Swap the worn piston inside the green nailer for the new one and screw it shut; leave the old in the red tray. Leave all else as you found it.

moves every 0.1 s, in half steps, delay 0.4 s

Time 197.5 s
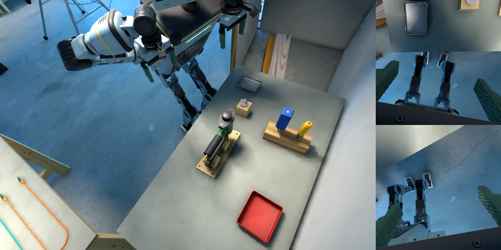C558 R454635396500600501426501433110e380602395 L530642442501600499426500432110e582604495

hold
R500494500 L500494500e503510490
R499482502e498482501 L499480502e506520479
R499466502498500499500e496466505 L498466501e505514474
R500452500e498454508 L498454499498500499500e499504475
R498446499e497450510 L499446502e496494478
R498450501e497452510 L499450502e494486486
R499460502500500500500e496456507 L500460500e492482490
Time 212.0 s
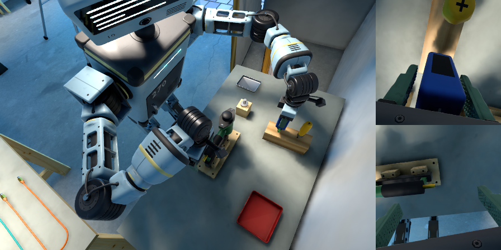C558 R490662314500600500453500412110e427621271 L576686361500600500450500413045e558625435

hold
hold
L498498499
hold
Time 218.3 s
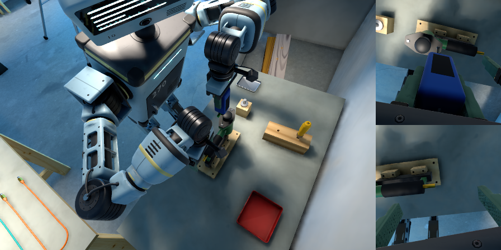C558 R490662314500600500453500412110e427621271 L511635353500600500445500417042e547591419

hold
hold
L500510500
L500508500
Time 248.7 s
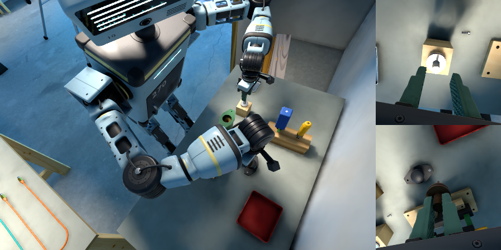C558 R531675303499600500428500431012e456621284 L543692400500600500437500422036e560625474

R525548416498512499500
R521538431499510498500
R515524454499508498500
R508512477
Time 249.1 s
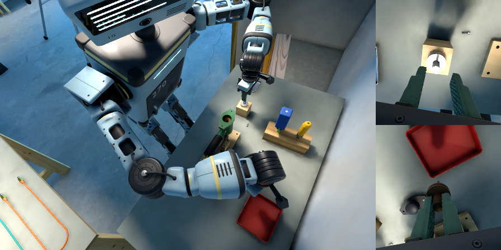C558 R535685285500600500421500439012e458626286 L543692400500600500437500422036e560625474

hold
hold
hold
R500498500
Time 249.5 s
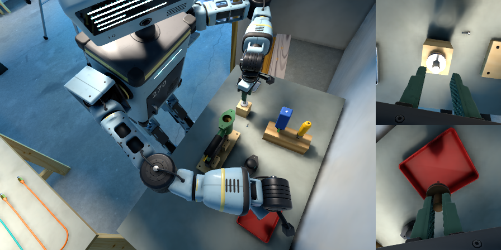C558 R538692273500600500417500443012e462629290 L543692400500600500437500422036e560625474

hold
R502498501
R502498501
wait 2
R501506496495500496500
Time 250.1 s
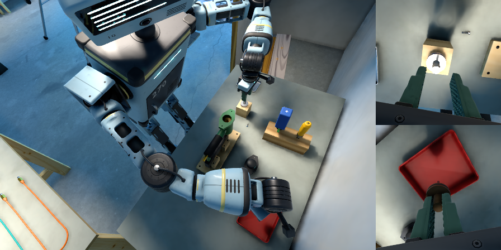C558 R538692274500600500418500443012e463629290 L543692400500600500437500422036e560625474

R504514493486500490500
R505524489479500486500
R504528485474500482500
R507530483472500480500
R506530485472500480500
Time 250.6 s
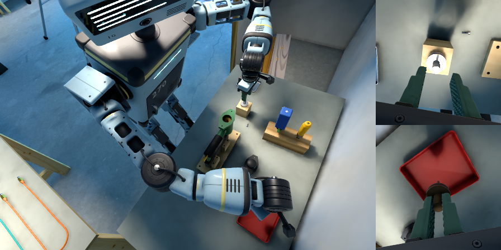C558 R539692273502600497418500443012e461629289 L543692400500600500437500422036e560625474

R505528489478500483500
R505528491483500487500
R504532495490500491500
R500536500495500496500
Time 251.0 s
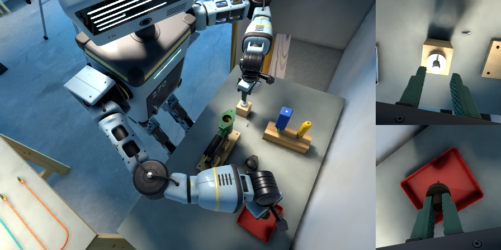C558 R540699269516596476418500443012e455632284 L543692400500600500437500422036e560625474

R493530511
R486524521
R481524526
R481530526
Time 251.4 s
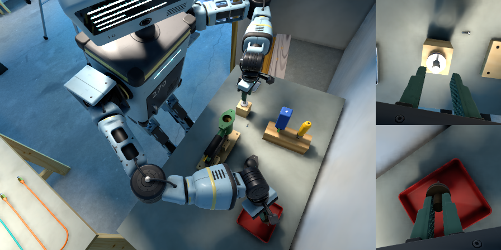C558 R541706268524591466418500443012e453635284 L543692400500600500437500422036e560625474

R482534522
R484536521
R485540517
R488542515
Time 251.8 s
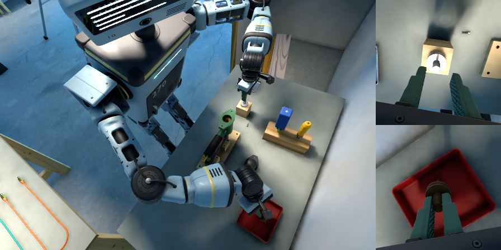C558 R538710272525590464418500443013e451637283 L543692400500600500437500422036e560625474

R488540513
R491538512
R494528507
R498512501503500503515
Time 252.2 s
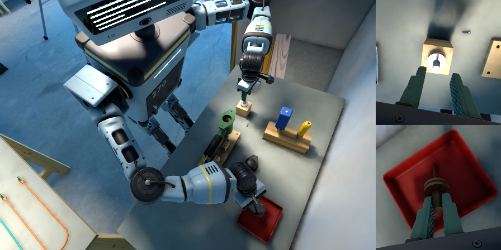C558 R535717276525590464418500443013e450641283 L543692400500600500437500422036e560625474

hold
hold
hold
hold
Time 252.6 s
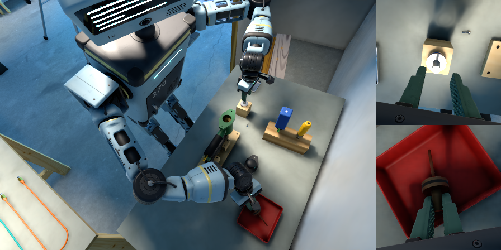C558 R534722278525590464418500443012e450643284 L543692400500600500437500422036e560625474

hold
L498522506
L495544509501500498500
L498550508
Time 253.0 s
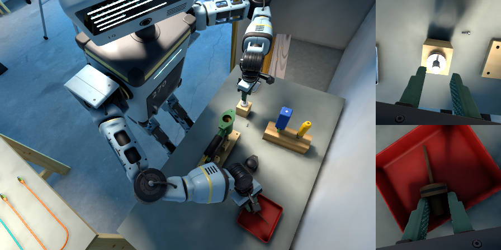C558 R534723278524591465418500443028e450643284 L543692400500600500437500422036e560625474

L499544502
L500528500
hold
hold
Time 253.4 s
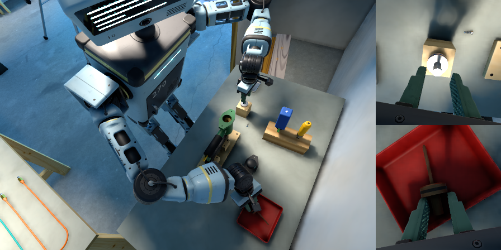C558 R534722278524591465418500443028e450643284 L543699402500600500437500422036e559629474

L500500500500500500464
hold
hold
hold
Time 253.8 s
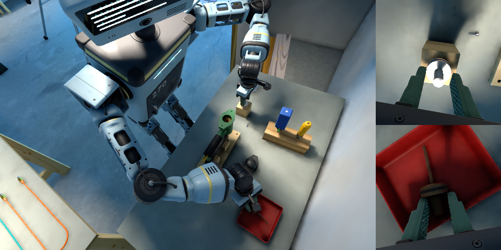C558 R534722278524591465418500443028e450643284 L543703402501600500437501422036e559631474

hold
hold
hold
hold
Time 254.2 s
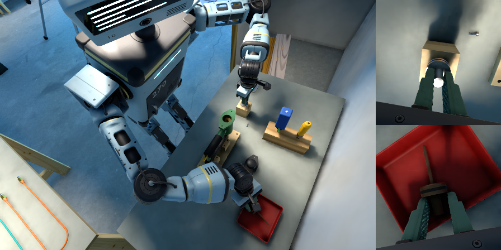C558 R534723278524591465418500443028e450643284 L543703402501600500437501422013e559631474

R500480500 L500474500
R500456500 L500446500
R499430498 L500418500e502458509
R498422506501498502504 L500400500e502450509
R505438535506490508500 L500390500e500448508
R510472569513478514505 L500390500e499450504
R515500589516472519500 L498392493e500452494
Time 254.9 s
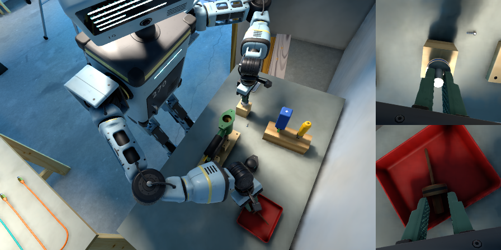C558 R533714278524591465418500443028e449639282 L543692402501600500437500422013e560626475

R515518597517470521505 L492392485e500448484
R516524600518468519500 L484394475e500444469
R514524599519468520505 L477398465
R513520595518470519500 L468408450
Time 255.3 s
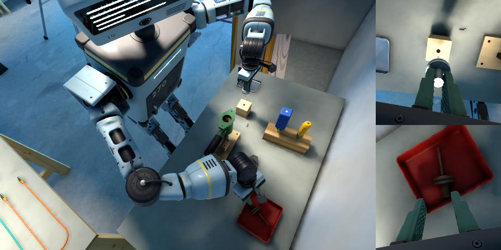C558 R535706288520594474425498434037e453634284 L543671402501600500438500422013e559615476

R510522586516472519500 L461420439
R509516567513478514500 L455432430
R506508545508486508500 L451442422e486454409
R502506523505492505500 L446456417e477456409
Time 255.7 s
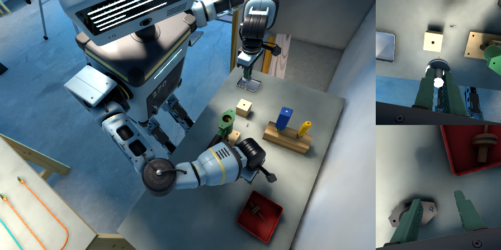C558 R539711313508599493445498416047e463638293 L538646393501600500438501422013e559603465

R500502508501498502503 L443474414e473466408
L447514419
L456548432
L472584457
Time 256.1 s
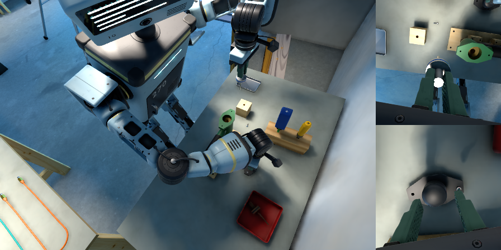C558 R540713323500600500456500410047e469640299 L529634379501600500438501422013e556593445

L488602482
R502500501 L497606497e512550493
L500600500e511544499
L500580500
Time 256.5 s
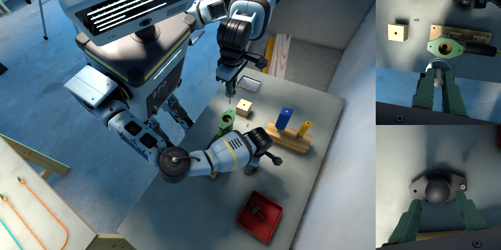C558 R540714324500600500456500410050e469640299 L518639363501600501438501422013e553595429

L500556500
L500530500
hold
hold
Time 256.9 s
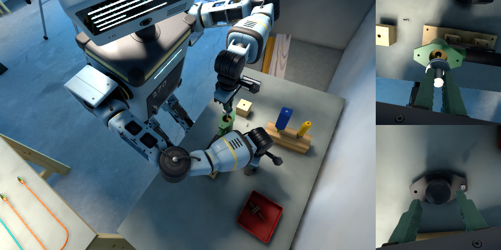C558 R540713324500600500456500410050e469640299 L517663362501600500437501422013e555605428

hold
hold
hold
hold
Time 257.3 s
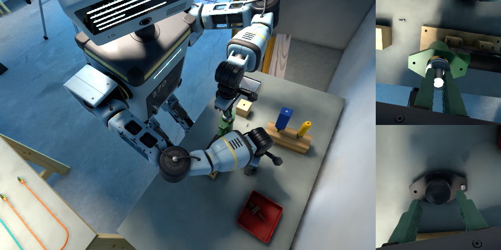C558 R540714324500600500456500410050e469640299 L517667362501600500437500422013e555608427

R498502499
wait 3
L499514502
L497526503
L498526501
L500520500
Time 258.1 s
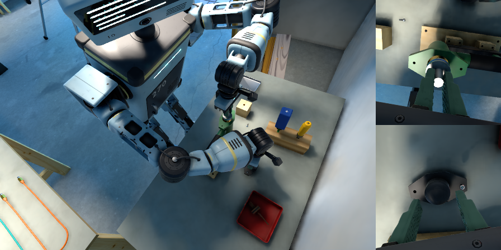C558 R540714324500600500456500410050e469640299 L517667362501600500437500422013e555608427

L500520500
L500522500
L500518500
hold
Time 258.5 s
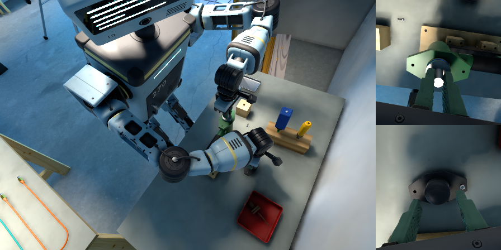C558 R540714324500600500456500410050e469640299 L517672362501600500437500422013e555610427

hold
hold
L500510500
L500512500
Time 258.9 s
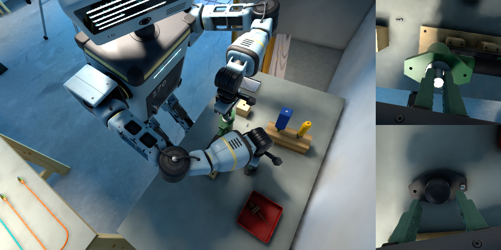C558 R540714324500600500456500410050e469640299 L517674362501600500437500422013e555611427

L500516500
L500516500
L500516500
L500516500
L500518500
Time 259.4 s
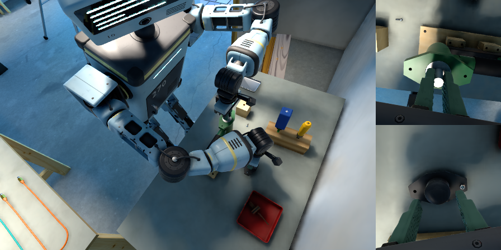C558 R540714324500600500456500410050e469640299 L517675362501600500437500422013e555612427

L500520500
L500500500
hold
hold
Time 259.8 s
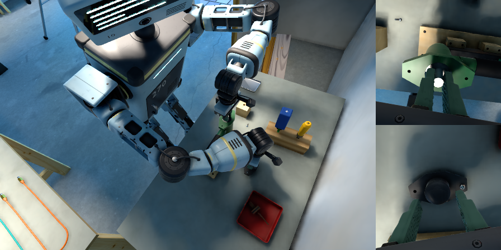C558 R540714324500600500456500410050e469640299 L517676362501600500437500422013e555613427

hold
hold
hold
L500500500500498500523
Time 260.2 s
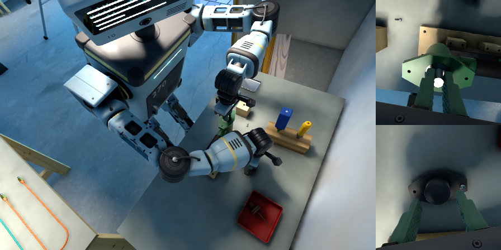C558 R540714324500600500456500410050e469640299 L517676362501600500437500422013e556613427

hold
hold
hold
hold
hold
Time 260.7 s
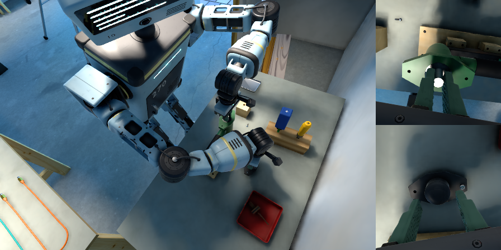C558 R540714324500600500456500410050e469640299 L517676362501600500438500422028e555613427

L500478500
L502454501500498500500
L514444508500484500500
L529452516500466500496
L540472521500452500500
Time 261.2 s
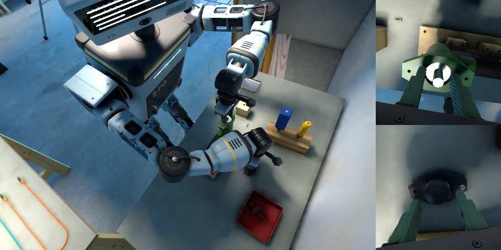C558 R540714324500600500456500410050e469640299 L517676362501600500438500422036e555612427

L545494525502444501500
L548504528502440501500
L548506528500440500495e510494546
L549506526500440500500
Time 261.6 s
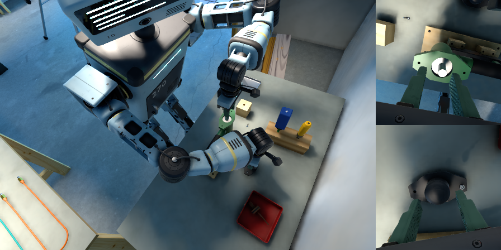C558 R540714324500600500456500410050e469640299 L521665364501600500453500412032e557607433

L547504525500440500500
L548506528500440500500
L547506525501442498495
L542516522502442499500
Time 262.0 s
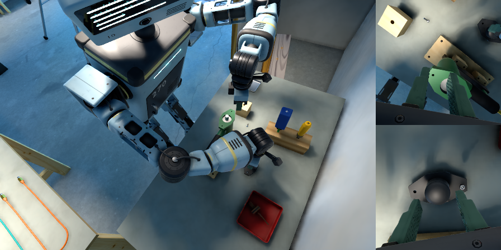C558 R540714324500600500456500410050e469640299 L532665370500600500496500400027e559606442

L533532517502440501500
L522558512500440500500e505520514
L511578505498442499500
L502592501500444500500
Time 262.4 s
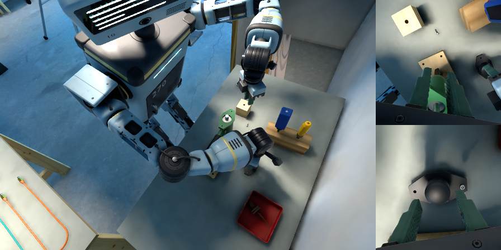C558 R540714324500600500456500410050e469640299 L543667376500600501546500411022e560608450

L498594499500448500500
L496590499500466500500
L497580497498482499500
L497574497
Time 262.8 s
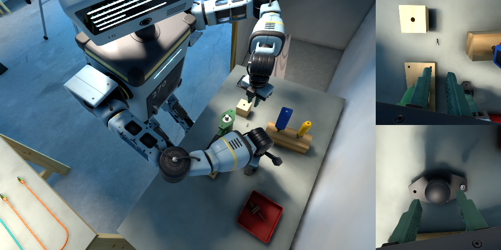C558 R540714324500600500456500410050e469640299 L546681378500600500577500436022e561615451

L496572499e496532484
L496574499
L497570497
L496562499
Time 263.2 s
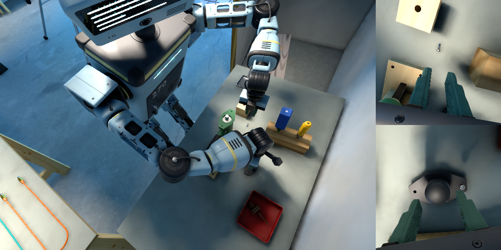C558 R540714324500600500456500410050e469640299 L545700378499600500589500455022e561625449

L498548499
L498526499
hold
L500500500
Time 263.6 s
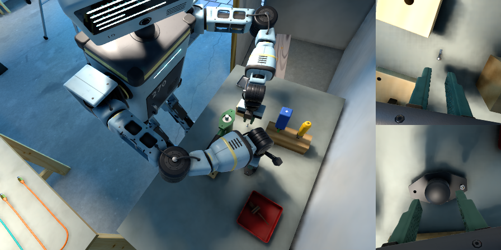C558 R540714324500600500456500410050e469640299 L544715377499600500589501455022e560632446

hold
L499502502
L500512500501500498500
L502522501
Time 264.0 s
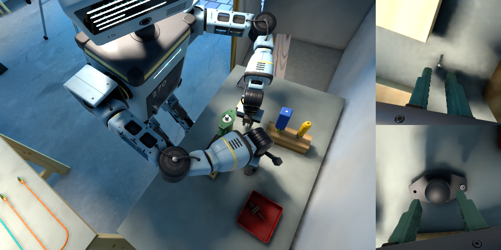C558 R540714324500600500456500410050e469640299 L544720377499600499589500455022e560634445

L502526501
L502522501
L500514500502502501500
L500504500
L500500500500500500500
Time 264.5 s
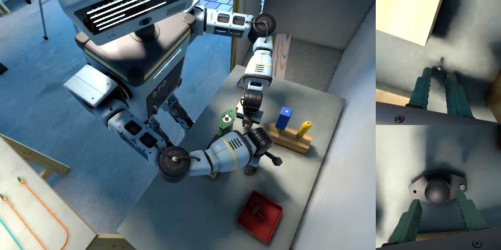C558 R540714324500600500456500410050e469640299 L545724377500600500589500455022e559637445

hold
hold
L500502500
L500504500
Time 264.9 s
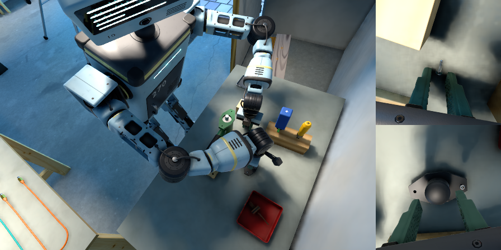C558 R540714324500600500456500410050e469640299 L545726377500600500589500454022e559638444

L500506500
L500508500
L500508500
L500500500
hold
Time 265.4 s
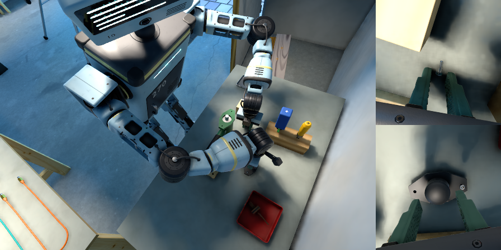C558 R540714324500600500456500410050e469640299 L545727377500600500589500454022e559638444

hold
hold
hold
hold
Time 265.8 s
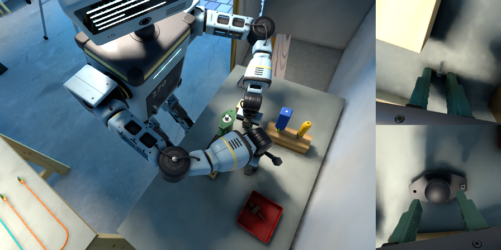C558 R540714324500600500456500410050e469640299 L545727377500600500589500454021e559638444

hold
L498498499500500500479
hold
hold
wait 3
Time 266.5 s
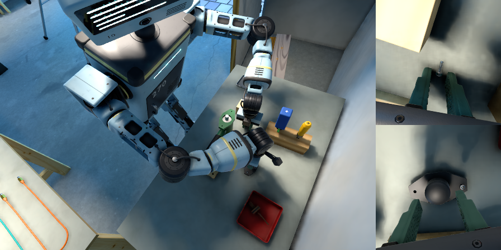C558 R540714324500600500456500410050e469640299 L544727377500600500589500454013e559638444

L500482500
L502460501
L504446501
L503436503
L503418503
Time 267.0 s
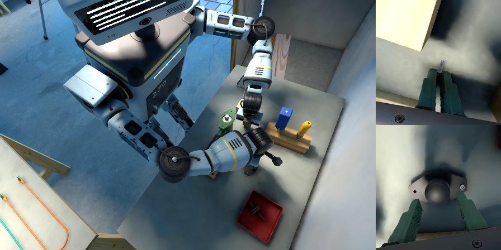C558 R540714324500600500456500410050e469640299 L544726377500600501589500454008e559637444

L505404504
L507398504498500501500e506442524
R500504500 L505400504494502507500
R502520501 L499414504481506518500
